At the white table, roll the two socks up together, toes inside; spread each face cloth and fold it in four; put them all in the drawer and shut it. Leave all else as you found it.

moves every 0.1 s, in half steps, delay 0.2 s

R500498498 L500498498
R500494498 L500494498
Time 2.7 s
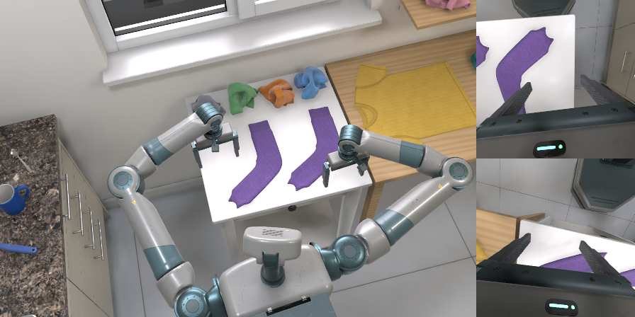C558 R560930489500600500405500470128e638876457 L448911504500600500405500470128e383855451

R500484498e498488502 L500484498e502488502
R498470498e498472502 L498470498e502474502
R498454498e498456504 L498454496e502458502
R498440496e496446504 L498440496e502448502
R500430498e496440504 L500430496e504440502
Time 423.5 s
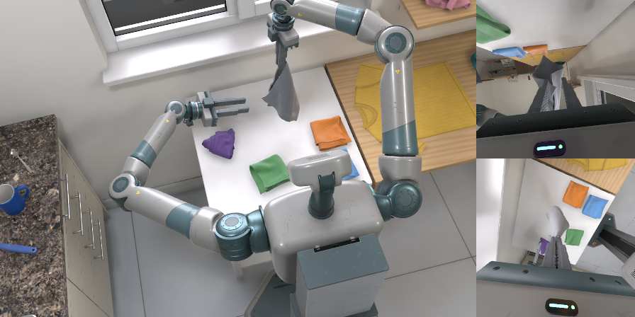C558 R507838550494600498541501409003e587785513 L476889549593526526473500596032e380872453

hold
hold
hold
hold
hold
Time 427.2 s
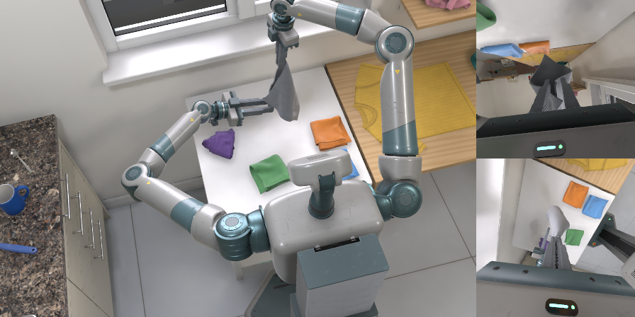C558 R507838550494600498541501409003e587785513 L499894551593526525474500597028e388875463

hold
hold
hold
hold
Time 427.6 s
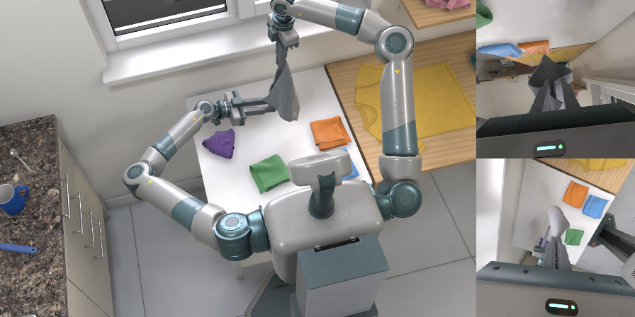C558 R507838550494600498541501409003e587785513 L501894551593526525474500597028e389875464

hold
hold
hold
L502500498500500500493
hold
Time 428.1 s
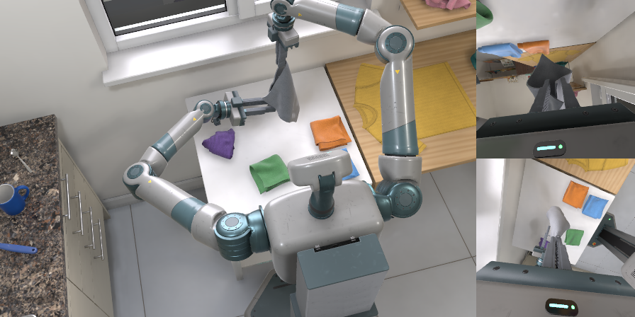C558 R507838550494600498541501409003e587785513 L501894551593526525474500597028e389875464

L502498498500500500493
hold
L503498497502500500495
hold
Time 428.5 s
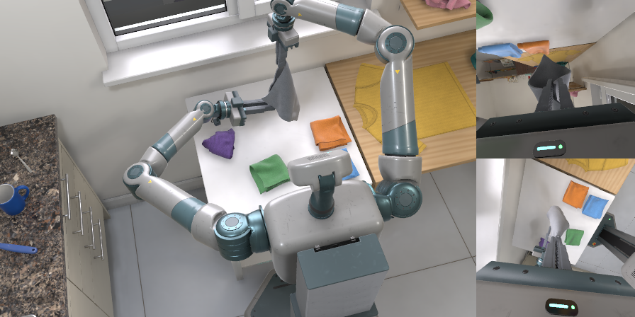C558 R507838550494600498541501409003e587785513 L501894551593526525474500597014e389875464

L500498498500500500497
hold
L500498498500498500497
L502498498
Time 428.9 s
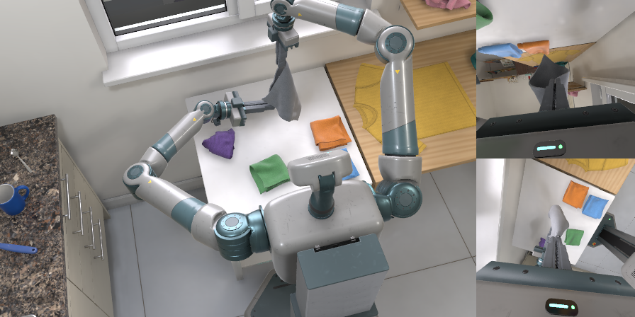C558 R507838550494600498541501409003e587785513 L501894551593526525474500597003e389875464

hold
L502498498500500500504
hold
hold
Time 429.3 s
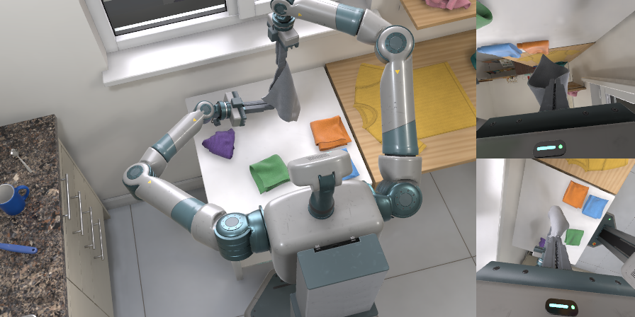C558 R507838550494600498541501409003e587785513 L501894551593526526473500596003e389875464

hold
hold
hold
hold
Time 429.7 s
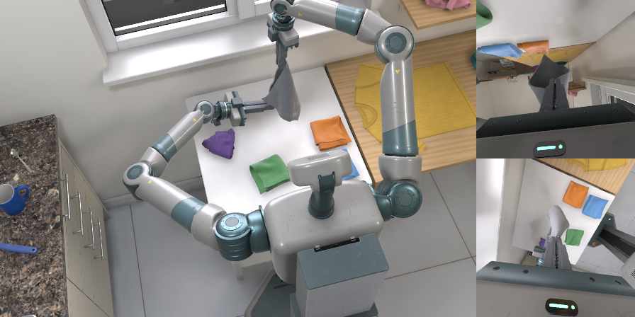C558 R507838550494600498541501409003e587785513 L501894551593526526473500596003e389875464

R504498499500500502500 L498494498500500502500
L493490494499500506500
R509500498499502506500 L481480492497500512500
R512500494498502508500 L472472488496500518500
R518502494495504511500 L459460482494502525500
R523502491495504513500 L447450480491502531500
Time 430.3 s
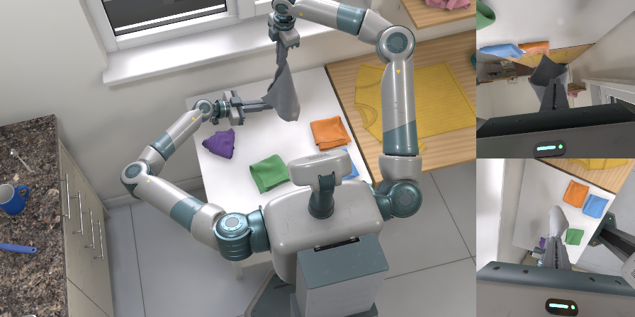C558 R508839551492600498541501409003e588785514 L499893551592529526473500596003e388873464

R525504491495506515500 L442446477490502537500
R527508490494506517500 L442446477489502539500
R527510490494506517500 L448448478489504541500
R527512488494506517500 L451448479489504541500
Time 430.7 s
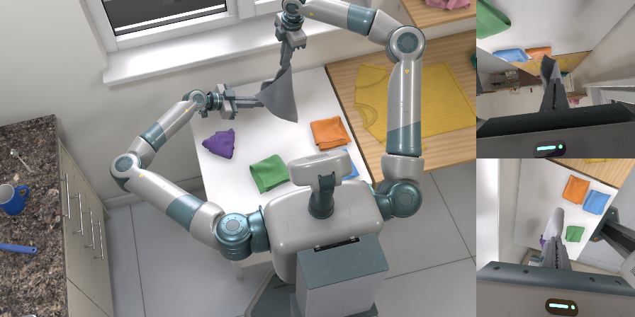C558 R511839550485599496538502408003e595787514 L490885548586545523474500597003e383858463

R528514486493506521500 L456448478489502541500
R529518482493506523500 L461448473491502541500
R529524480490508524500 L464448467491504539500
R530530478490508524500 L470450462489504539500
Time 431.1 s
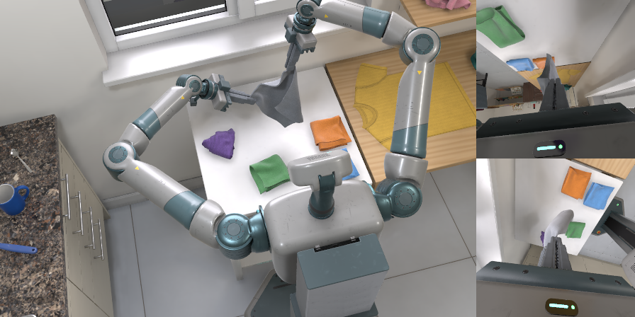C558 R515842548475596493535503406003e606790515 L482877544575564519476500597003e382841462

R528536478490508526500 L474456461489504539500
R528540476490508526500 L479464458489504541500
R526546475490508526500 L485474458491504541500
R527548473489508528500 L491486457491502541500
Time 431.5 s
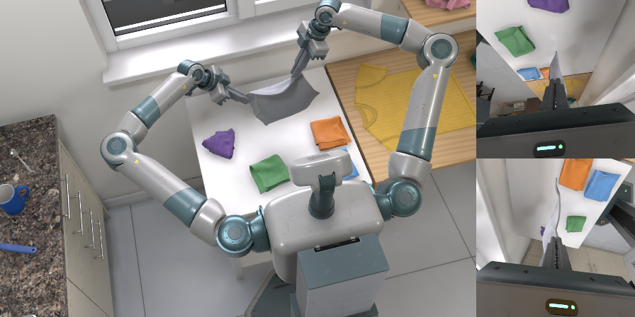C558 R519847545461592490531503405003e620797514 L477870539559579514477500597003e384827462

R525558471489510530500e585568486 L498496454491502541500
R524562468489510530500 L500500453491500539500
R521560472490508526500 L502502455492500535500
R516552475491506523500 L503502462494500527500
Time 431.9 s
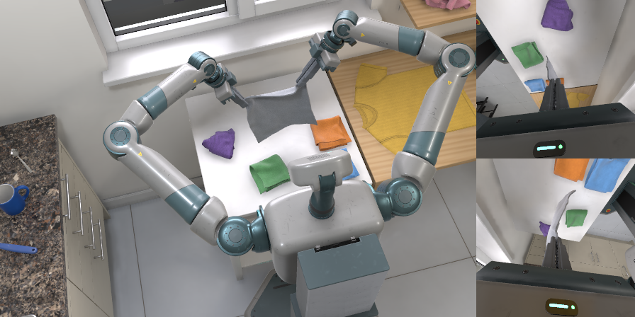C558 R523856541446583487525502403003e634807513 L476868532540591509479500598003e389815464

R510538482492504517500 L500502471496500520500
R505526487 L499502479497500512500
R502512490499502506500
hold
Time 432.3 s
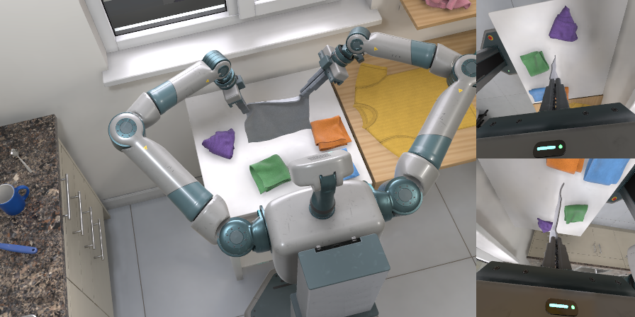C558 R526864537436575485522500402003e645817510 L476868526526596506479500598003e394808466

R501500496
hold
hold
hold
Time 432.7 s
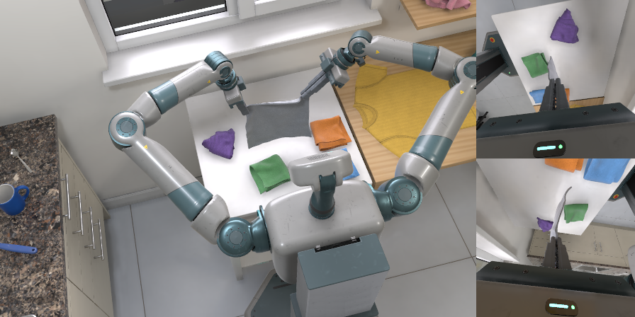C558 R526865536434574486521500402003e647820509 L476869525524597506478500598003e395807466

hold
R498498498
R497498497 L499498496
hold
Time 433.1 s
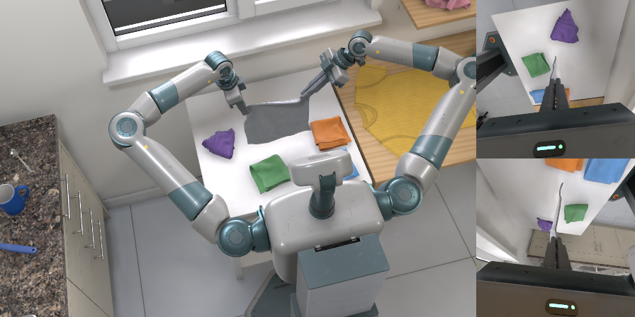C558 R526865537434574486521500402003e647820509 L476869526524597506478500598003e395807466

R497498497
L498498498
hold
hold
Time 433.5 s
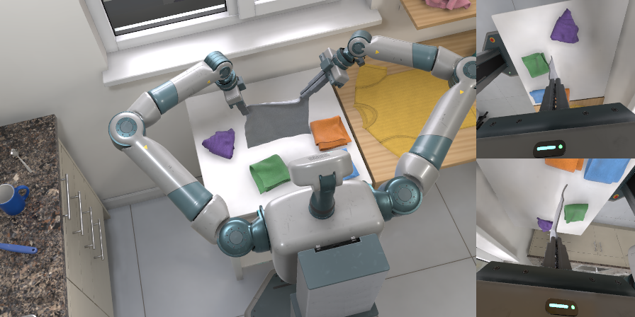C558 R526865537435574486521500402003e647820509 L476869525524597506478500598003e395807466

hold
hold
hold
hold
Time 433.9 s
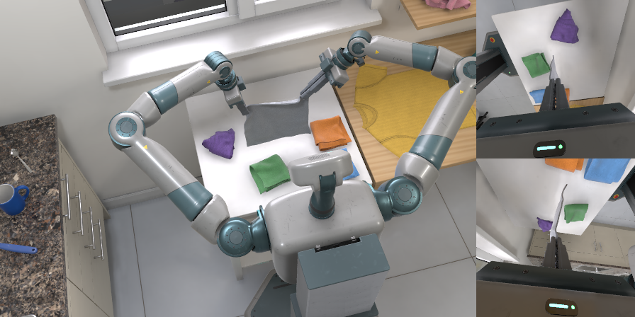C558 R526865537435574486521500402003e647819509 L476868525524597506478500598003e395807466

hold
hold
hold
hold
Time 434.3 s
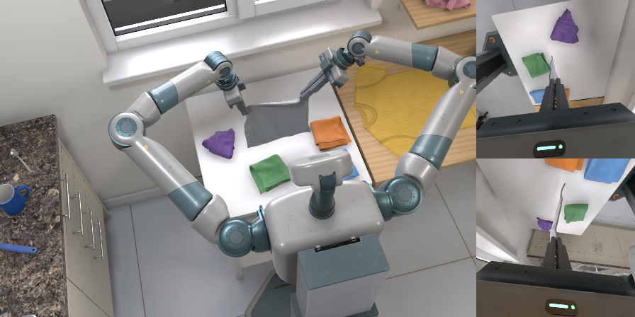C558 R526865536435574486521500402003e647819509 L476869525524597506478500598003e395807466

hold
hold
hold
hold
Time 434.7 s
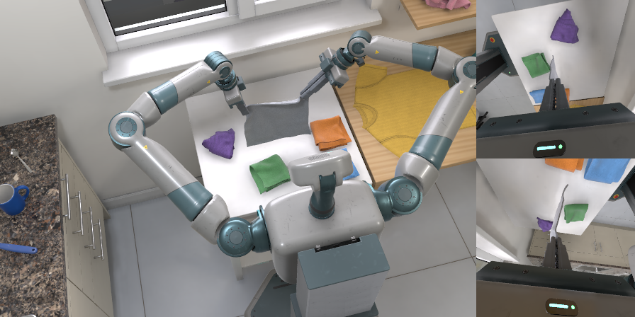C558 R526865537435574486521500402003e647819509 L476869525524597506478500598003e395807466

hold
hold
hold
hold
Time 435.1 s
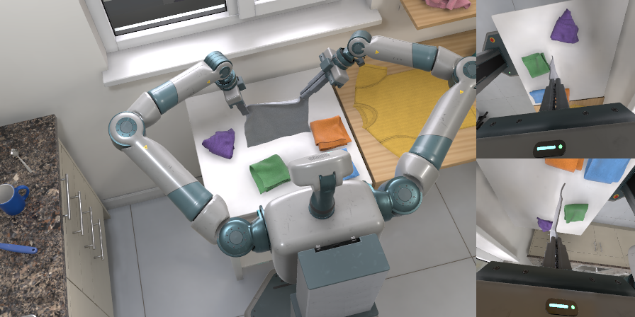C558 R526865537435574486521500402003e647819509 L476869525524597506478500598003e395807466

hold
hold
hold
hold
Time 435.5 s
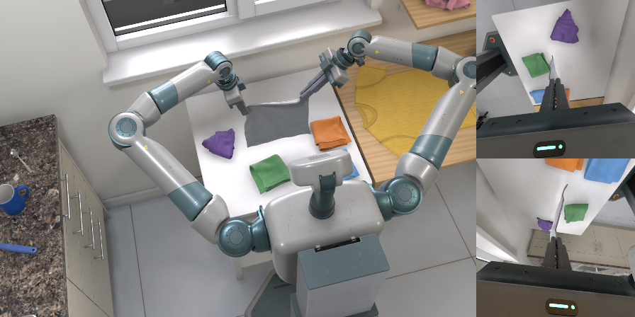C558 R526865536435574486521500402003e647819509 L476869525524597506478500598003e395807466

hold
hold
hold
hold
hold
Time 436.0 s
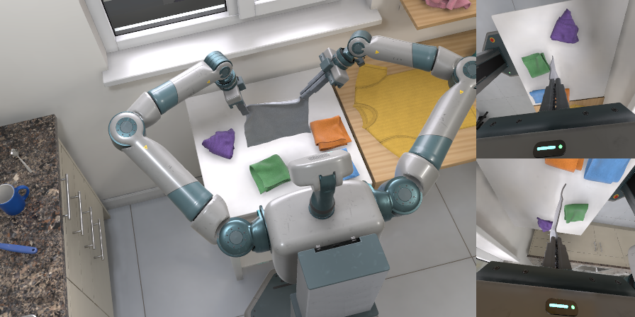C558 R526865537435574486521500402003e647819509 L476869525524597506478500598003e395807466

hold
R501500494 L499502494
R502506490 L498506489
R502516482 L498516481
R503528476 L497526475
R502544474 L498544473
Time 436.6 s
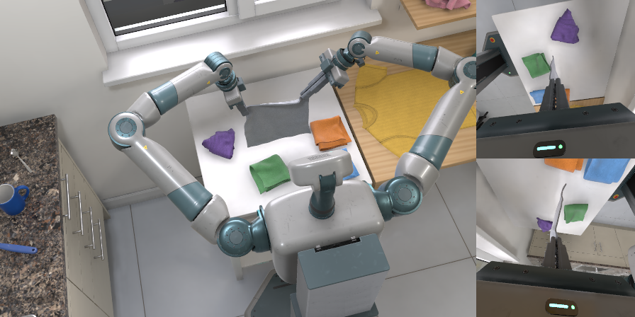C558 R526866536435574486521500402003e647820509 L476869525524597506478500598003e394807466

R503558476 L497556475498502500500
R500566490498500498500 L495566487
R497570505497500497500 L493568503494500499500
R493566523494500499500 L491566523494500499500
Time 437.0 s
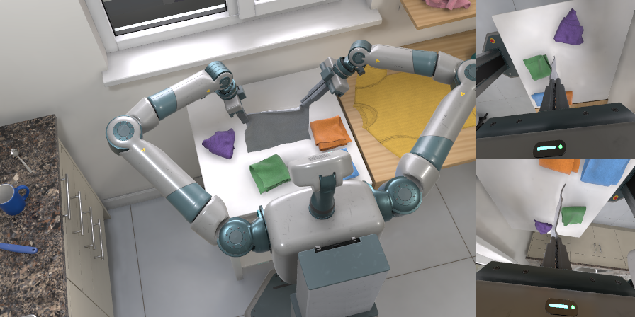C558 R526873532434574486521500402003e649822509 L475876521524597505479500598003e392810465

R492564535494500499500 L490564535494500499500
R491560541494502499500 L490560543496500499500
R492558545 L490558545
R489556547 L490554545498500500500
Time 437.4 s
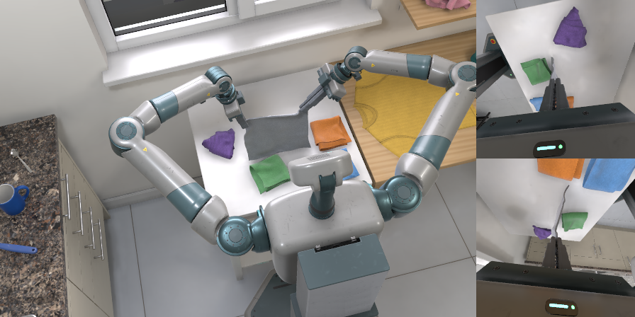C558 R525884536435574483522497402003e647828512 L474887525525597502479504598003e392816468

R489554549498500498500 L487552546498500500500
R489554551 L487550548498500500500
R488552553498500500500 L489552551498500500500
R488552555498502500500 L488550553498500500500
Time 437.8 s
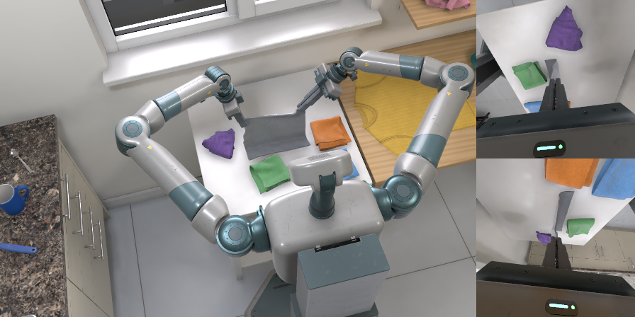C558 R524894544436574482521495402003e642833515 L472897532525597500479506598003e394822472

R488550553 L488550553
R488550553 L488548553
R488550553 L487550550
R488550555 L486548552
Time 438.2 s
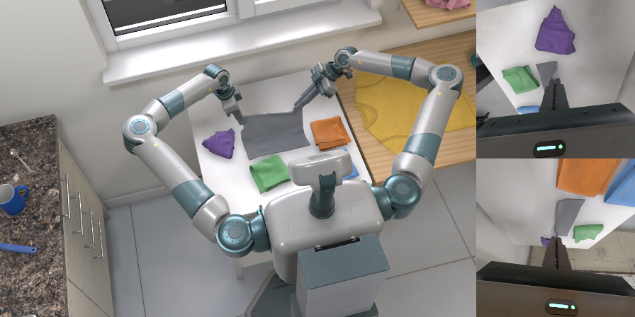C558 R522903553436574481521493403003e636839519 L471905541526597498479507598003e398828477

R485550556502500500500 L486548552
R487550557 L486548554504500501500
R488550555504500501500 L488548553
R488550555 L488548553
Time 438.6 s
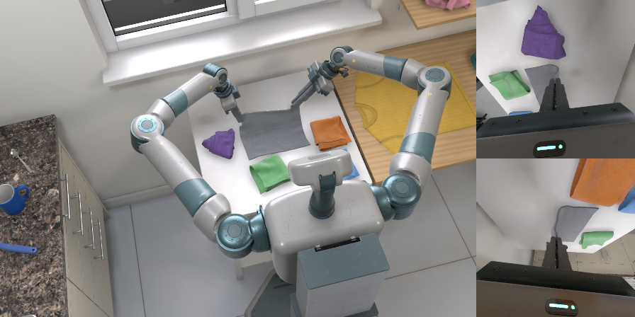C558 R520911562436574480522493403003e630844523 L468913550526597498479507598003e402834482

R488550555504502499500 L488548553504500501500
R488550555504502499500 L488550553506498501500
R488552555506502499500 L486550552
R486552554 L486550552507500504500
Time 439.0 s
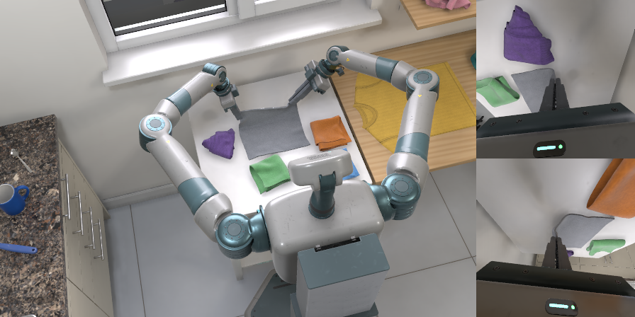C558 R518919572436574481522494403003e622851526 L466922559525597500479506598003e406840486

R488552553508502502500 L487548550
R489544547 L490542545506500501500
R492538537506500501500 L492536537506500501500
R494524527 L494524527
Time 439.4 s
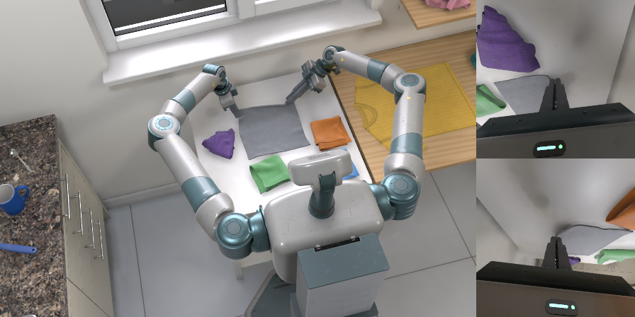C558 R515928581435574484521497402003e614857528 L464930568524597502479503598003e412845490

R494516517504500499500 L496516518504500501500
hold
R500504502
hold
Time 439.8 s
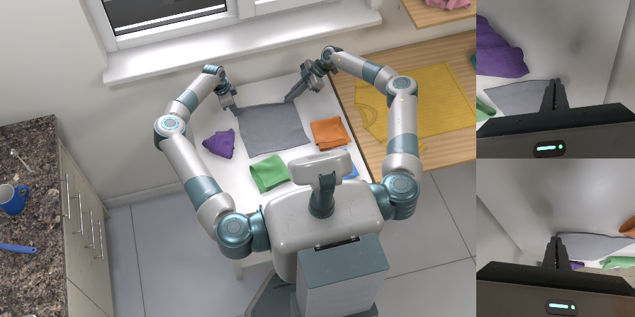C558 R514933586435574485522499402003e608861529 L463935573524597504479501598003e415849492

hold
R500498498
L498498498
R500496498500500500530 L498498498500500500530
hold
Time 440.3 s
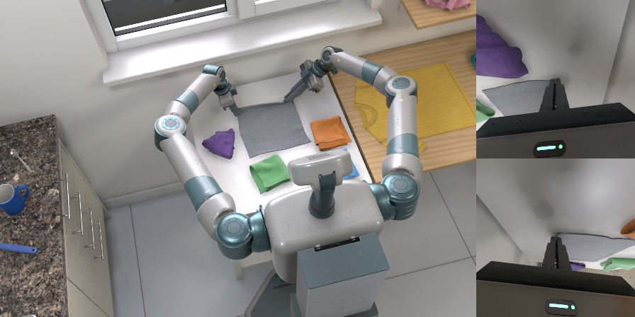C558 R514933586435575486521500402003e608862529 L464935573524597505479500598003e416850492

hold
L500496498
R498496498
R498494498 L500494498
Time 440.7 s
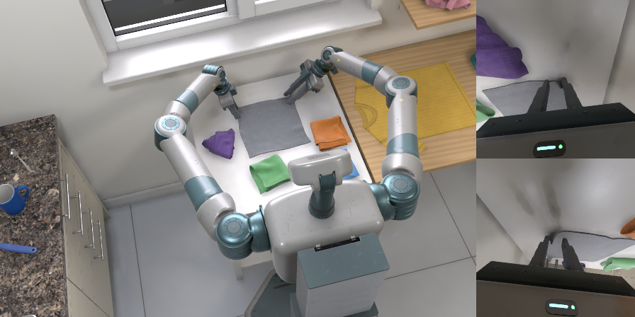C558 R514933586435575486521500402033e608861529 L463935573524597505479501598033e416850492

R498492500 L500494500
R500492500 L500492500
R500492500
hold
hold
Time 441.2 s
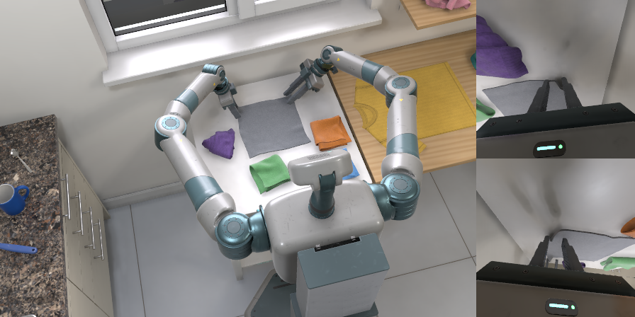C558 R514932586435575486521500402033e608861529 L463934573524597505479501598033e416850492

L498496498
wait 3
R502492498 L498494498
R505488497 L499488496
R513478499 L495476495
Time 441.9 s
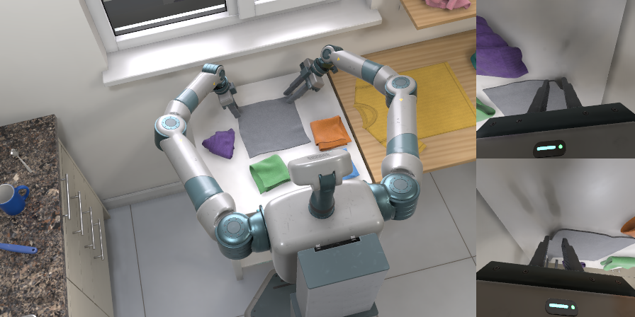C558 R514932587435575486521500402033e608861529 L463934574524597505479501598033e416849492

R519470498 L494466492
R523462499501500496500 L492458492500500502500
R523462499502500490500e503484503 L494458492499500504500e503472503
R519472496502500480500e488450506 L495468493499500506500
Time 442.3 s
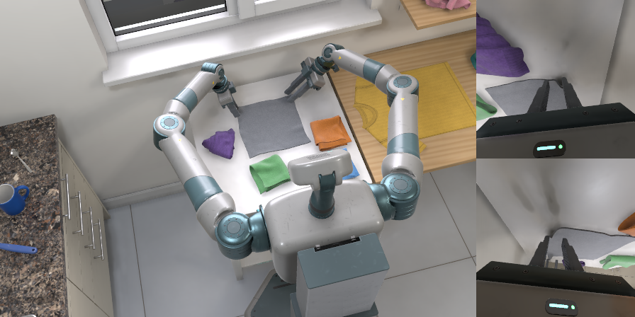C558 R516930587435575486521500402033e609859529 L462931573524597505479500598033e415848492

R513482495504500472500e473444510 L495478493498500510500
R509488496506500466500 L497488493495500511500
R507492495506498464500 L497492495495500511500
R507494495506498462500 L501492496495500511500
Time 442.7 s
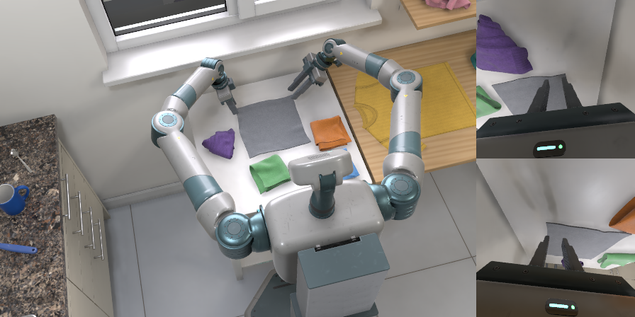C558 R519925587441580487521499402033e610852529 L462926572521598504479500598033e415843492

R507494495506498464500 L501492496495500511500
R506496493508500465500 L503494495495500511500
R504496493508500465500 L505494495495500511500
R500496492508500463500 L509494498497500512500
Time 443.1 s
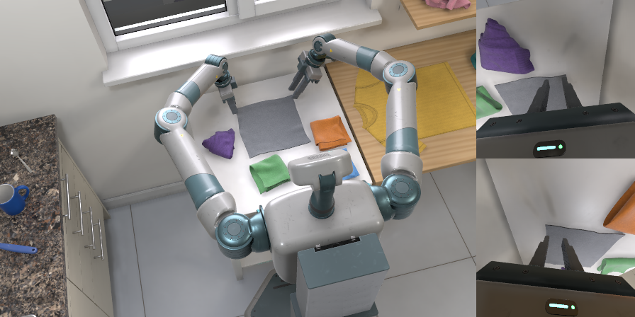C558 R520924586459590489522498402033e603844531 L461925572515599501479502598033e418841493

R497496493506500462500 L509496498497500512500
R494496492506500462500 L512496501497500512500
R492496492506500464500 L514496501495500511500
R490498491505498468500 L516496502495500511500
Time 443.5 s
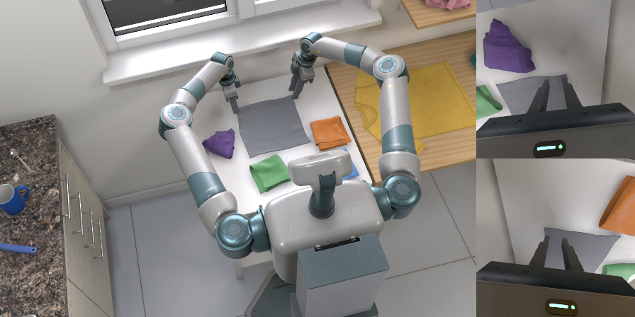C558 R520924585477597493521498402033e595837532 L463924572509600499479502598033e422839495

R489496493506498475500 L516498500
R491498494504498480500 L513498499499500506500
R493498494503500486500 L509498498499500504500
hold
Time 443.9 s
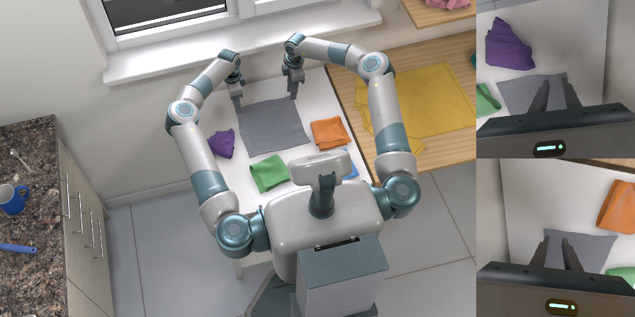C558 R519924585495600495521496402033e583833531 L465924572503600497479503598033e428839498

L502498498
hold
hold
hold
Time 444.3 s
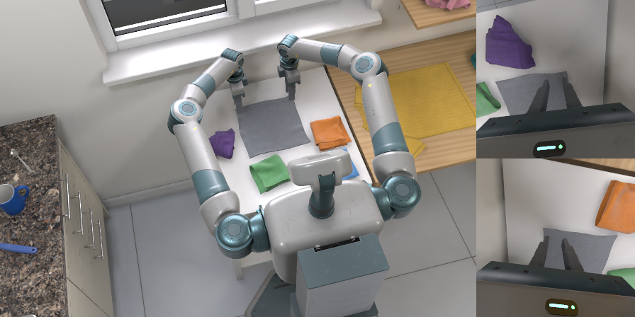C558 R518924584501600497521496402033e578832531 L466924573501600497478504598033e430838499

R501500496 L500500498
R501504496 L502504498498500500500
R502512498498500500500 L503512497
R502520498496498499500 L505520497496500499500
R502528502494498499500 L505528497496500499500
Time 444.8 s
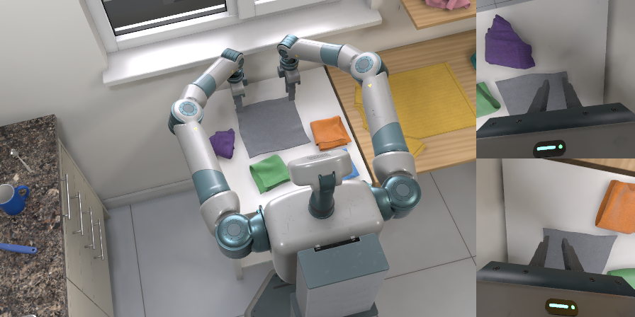C558 R518924584501600497521496402033e578832531 L466924573501600496479504598033e430839499

R501534504494498499500 L506534501494500499500
R500536510496498499500 L503536507
R496536516 L499536514496500499500
R495530523498498500500 L495530521
